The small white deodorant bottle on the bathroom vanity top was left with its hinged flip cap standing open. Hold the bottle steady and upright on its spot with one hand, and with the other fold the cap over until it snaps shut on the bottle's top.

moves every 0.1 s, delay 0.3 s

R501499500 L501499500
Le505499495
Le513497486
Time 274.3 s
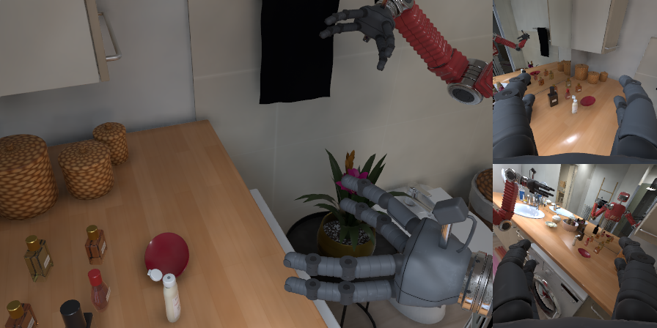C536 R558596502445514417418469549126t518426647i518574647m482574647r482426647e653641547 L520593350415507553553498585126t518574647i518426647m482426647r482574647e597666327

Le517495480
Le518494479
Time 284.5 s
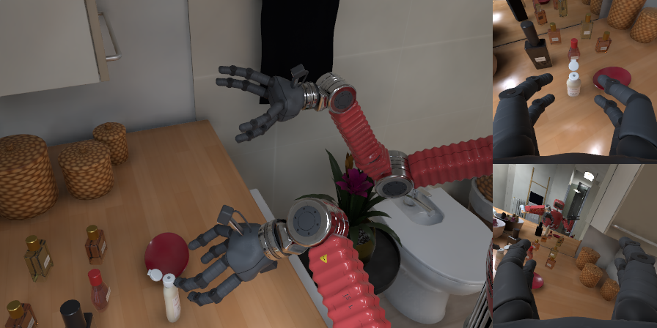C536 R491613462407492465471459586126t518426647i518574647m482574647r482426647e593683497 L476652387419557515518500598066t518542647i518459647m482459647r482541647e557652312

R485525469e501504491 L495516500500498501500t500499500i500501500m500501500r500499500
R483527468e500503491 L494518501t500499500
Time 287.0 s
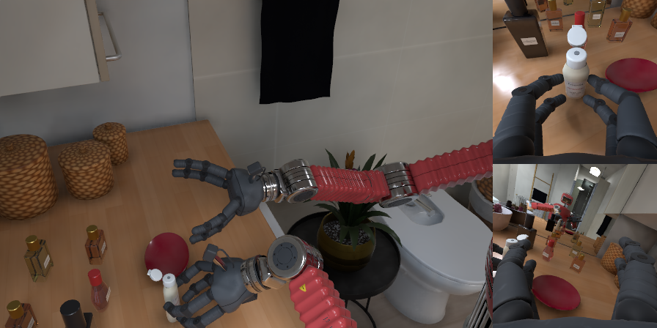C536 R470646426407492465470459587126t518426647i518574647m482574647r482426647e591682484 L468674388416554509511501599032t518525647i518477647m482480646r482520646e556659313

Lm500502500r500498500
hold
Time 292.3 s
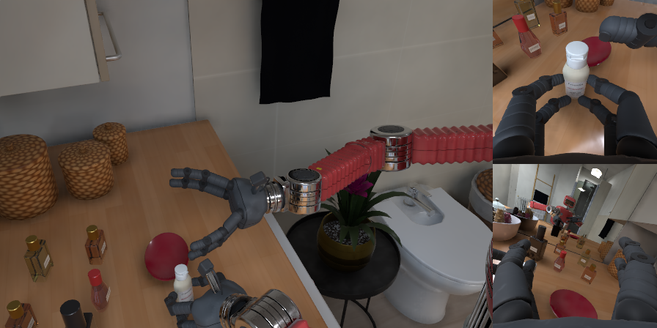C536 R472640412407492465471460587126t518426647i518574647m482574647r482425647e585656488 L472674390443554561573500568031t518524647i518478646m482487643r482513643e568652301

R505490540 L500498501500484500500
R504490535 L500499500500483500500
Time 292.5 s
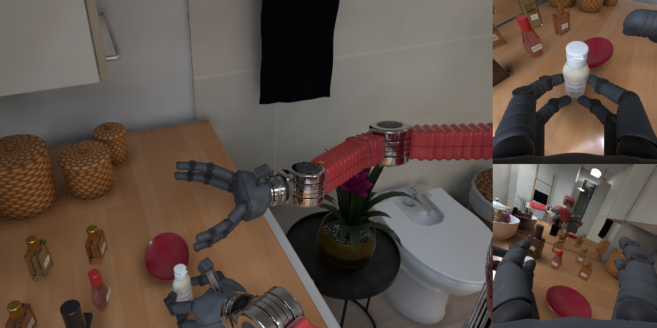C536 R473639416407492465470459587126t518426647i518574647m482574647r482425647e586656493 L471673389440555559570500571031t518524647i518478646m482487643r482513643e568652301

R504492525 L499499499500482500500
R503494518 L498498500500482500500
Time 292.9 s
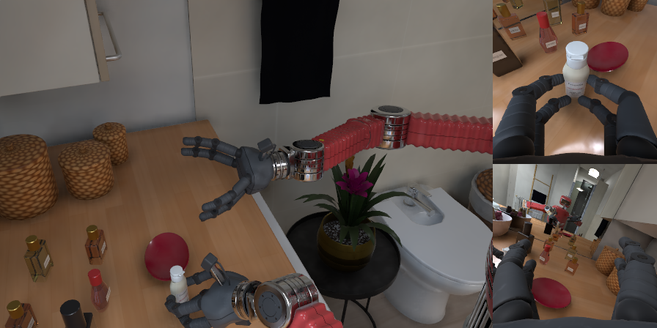C536 R475636432407492465471459587126t518426647i518574647m482574647r482426647e588653508 L471673389428555543551500586031t518524647i518478646m482487643r482513643e567653302

R501498500 L498498500500483500500e484506516
L498498500500486500500
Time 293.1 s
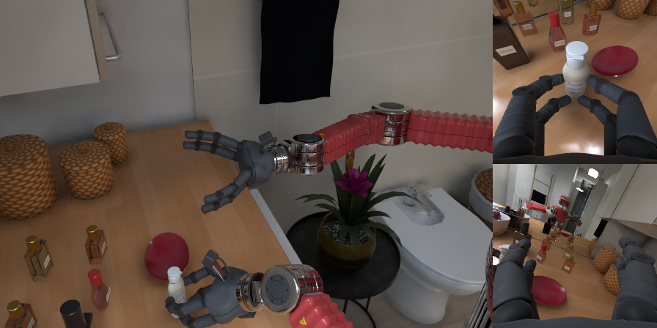C536 R475635436407492465470460587126t518426647i518574647m482574647r482426647e590653512 L470673389422554530536500593031t518524647i518478646m482487643r482513643e563656306

L499499501500490500500
L500501501500494500500
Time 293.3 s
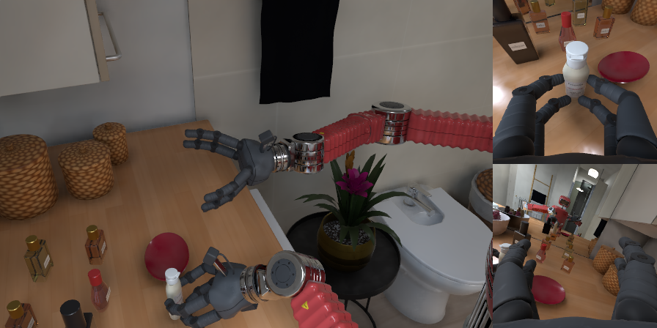C536 R475635436407492465470459586126t518426647i518574647m482574647r482426647e590653512 L469673388419554522526500597031t518524647i518478646m482487643r482513643e561657307

L500501499500496500500
hold
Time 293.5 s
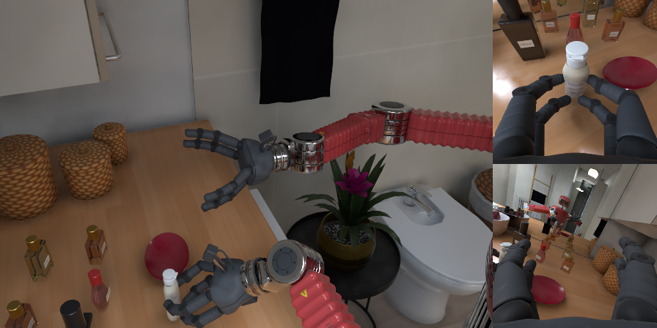C536 R475635436407492465471459587126t518426647i518574647m482574647r482426647e590653512 L468673388417554513516500599031t518524647i518478646m482487643r482513643e558658310

hold
Lm500501500r500499500
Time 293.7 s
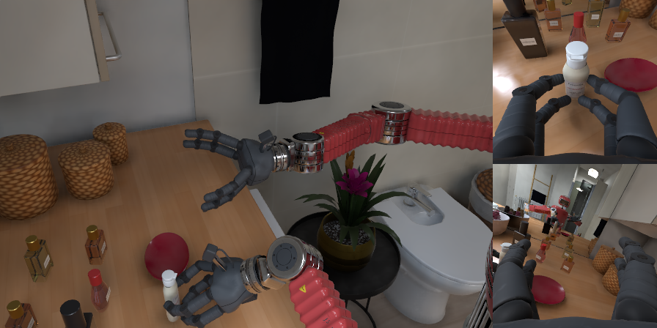C536 R475635436407492465471459587126t518426647i518574647m482574647r482426647e590653512 L468673388417554510512500599031t518524647i518478646m482487643r482513643e557659312

Lt500496499i500505499
Lt500501500i500500501m500499500r500501500
Li500499500
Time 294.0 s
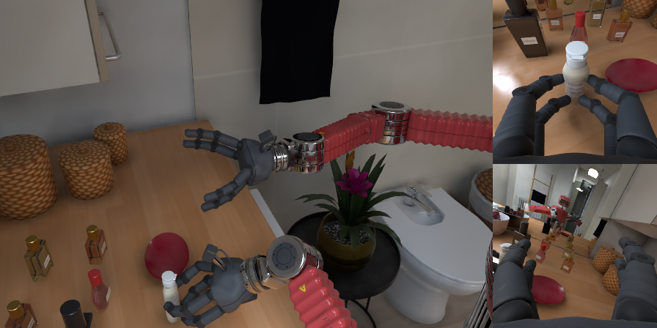C536 R475635436407492465471459587126t518426647i518574647m482574647r482426647e590653512 L468674388417554509511500599031t518524647i518478646m482487643r482513643e557659313

Lt500501500m500498500r500502500
Lt500501500i500499499m500498500r500502500
Lt500502500i500498500m500498500r500502500
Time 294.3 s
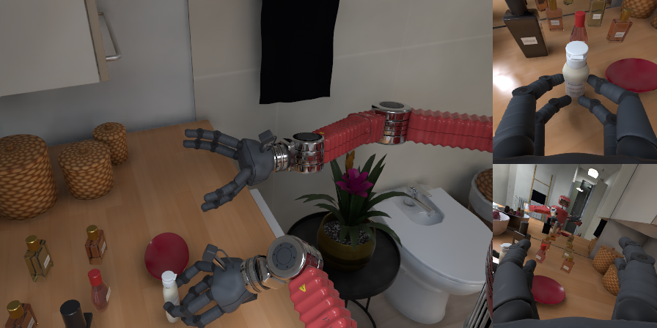C536 R475635436407492465471459587126t518426647i518574647m482574647r482426647e590653512 L468674388417554510511500599032t518525647i518477647m482487643r482513643e557659313

Lt500505500i500495500m500493501r500507501
Lt500506500i500494500m500488502r500512502
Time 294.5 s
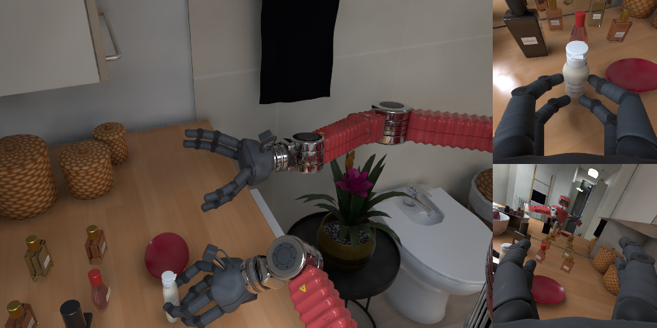C536 R475635436407492465471459587126t518426647i518574647m482574647r482426647e590653512 L468674388417554510511500599034t518526647i518476647m482486643r482514643e557659313

Lt500503500m500488502r500512502
Lm500491502r500509502
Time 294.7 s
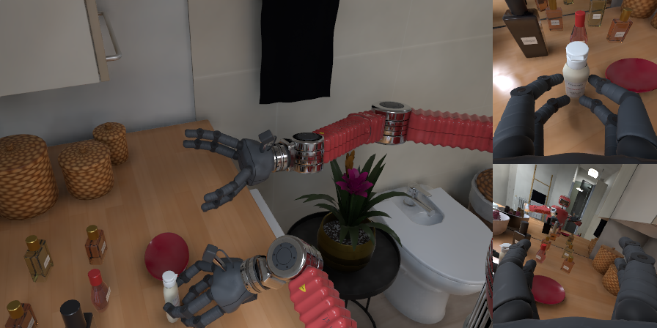C536 R475635436407492465471459587126t518426647i518574647m482574647r482426647e590653512 L468674388417554510511500599038t518528647i518474647m482484644r482516644e557659313

Lt500499500m500494501r500506501
hold
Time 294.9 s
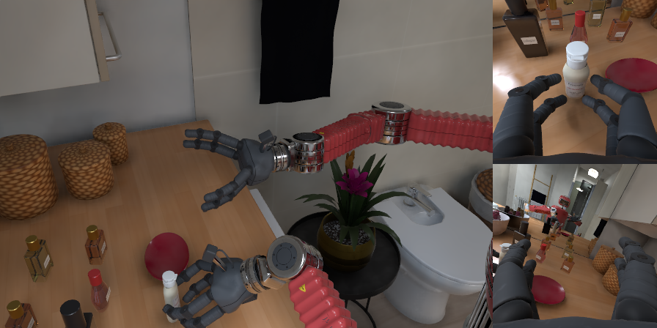C536 R475635436407492465471459587126t518426647i518574647m482574647r482426647e590653512 L468674388417555510511500599044t518531647i518471647m482478645r482522645e557659313

L503495500t500503500i500496500m500494501r500506501
L507490499500501500500t500507500i500493500m500492501r500508501
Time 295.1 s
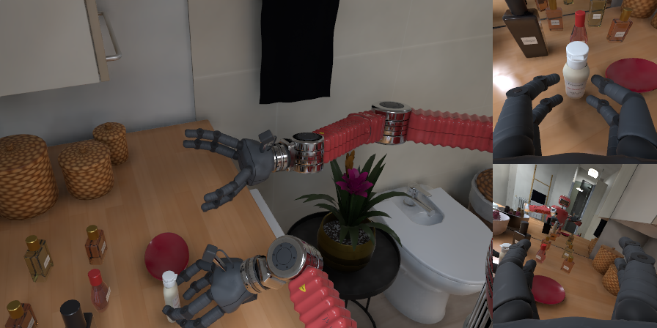C536 R475635436407492465471459587126t518426647i518574647m482574647r482426647e590653512 L468674388417555510511500599046t518531647i518470647m482472646r482528646e557659313

L513481498500501499500t500510500i500490500m500490500r500510500
L519472497499502498500t500507500m500492500r500508500
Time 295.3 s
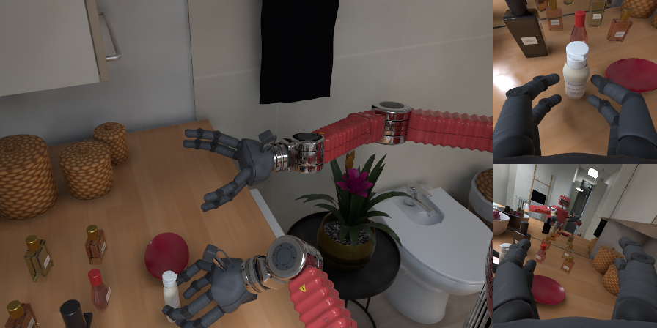C536 R475635436407492465471459587126t518426647i518574647m482574647r482426647e590653512 L468674388417555509511500599045t518531647i518469647m482470646r482530646e557659313

L522466497499502497500
L525463496500502497500
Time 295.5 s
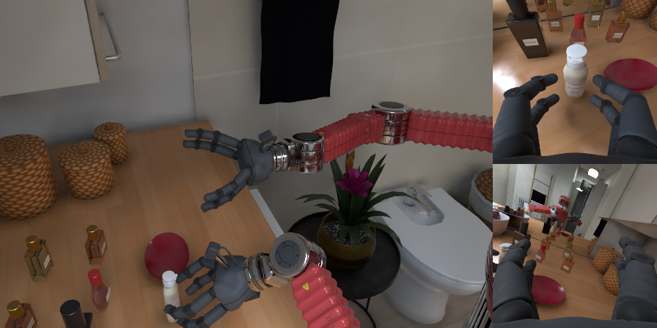C536 R475635436407492465471459587126t518426647i518574647m482574647r482426647e590653512 L470671388417555510512500599054t518536647i518465647m482465647r482535647e557658312

L523466497500502497500
L519471497
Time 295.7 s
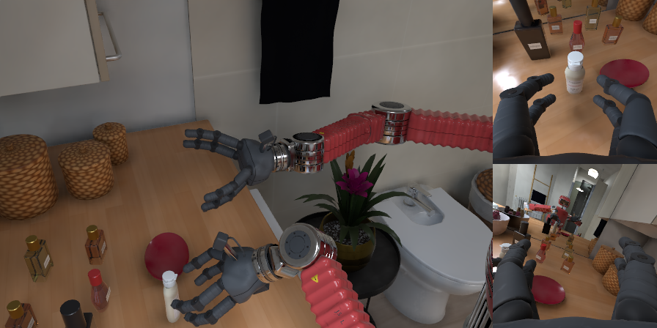C536 R475635436407492465471459587126t518426647i518574647m482574647r482426647e590653512 L475665387418556511514501599064t518540647i518460647m482460647r482540647e558656311

L515478498500501498500
L510485499
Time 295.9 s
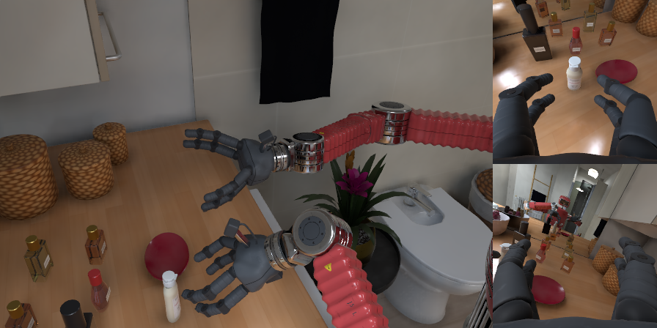C536 R475635436407492465471459587126t518426647i518574647m482574647r482426647e590653512 L480657387419558512515500599065t518541647i518459647m482459647r482541647e558654310

L505491499
hold
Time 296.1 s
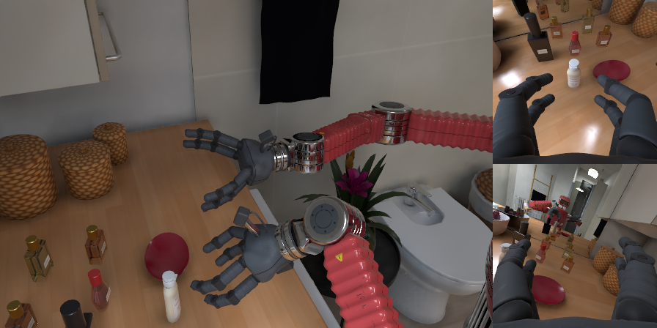C536 R475635436407492465471459587126t518426647i518574647m482574647r482426647e590653512 L484651386420559513516500599065t518541647i518459647m482459647r482541647e558652310

L501498500
hold
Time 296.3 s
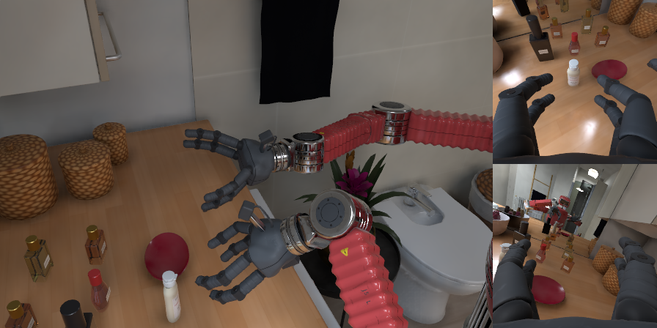C536 R475635436407492465471459587126t518426647i518574647m482574647r482426647e590653512 L485649386421560513516500599065t518541647i518459647m482459647r482541647e558651310

hold
hold
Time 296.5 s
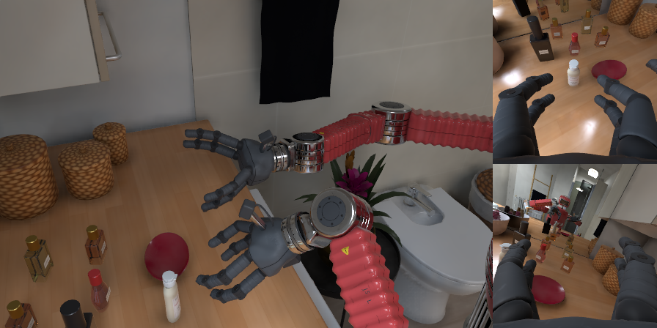C536 R475635436407492465471459587126t518426647i518574647m482574647r482426647e590653512 L485649386421560513516500599065t518541647i518459647m482459647r482541647e558651310

hold
hold
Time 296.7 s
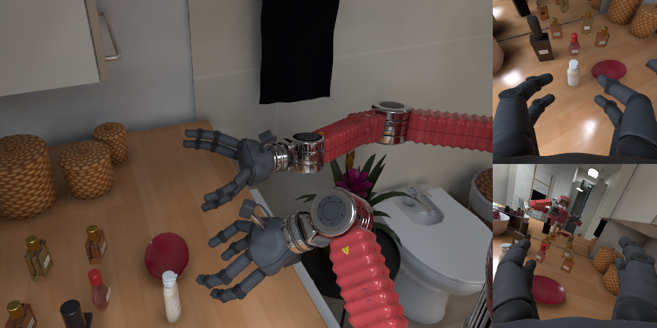C536 R475635436407492465471459587126t518426647i518574647m482574647r482426647e590653512 L486649386421560513516500599065t518541647i518459647m482459647r482541647e558651310

hold
hold
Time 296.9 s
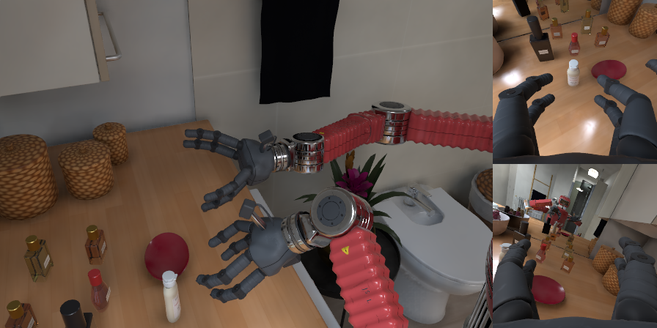C536 R475635436407492465471459587126t518426647i518574647m482574647r482426647e590653512 L486649386421560513516500599065t518541647i518459647m482459647r482541647e558651310

hold
hold
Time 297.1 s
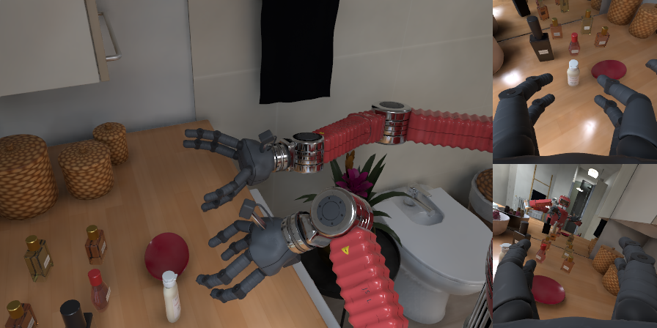C536 R475635436407492465471459587126t518426647i518574647m482574647r482426647e590653512 L486649386421560513516500599065t518541647i518459647m482459647r482541647e558651310

done
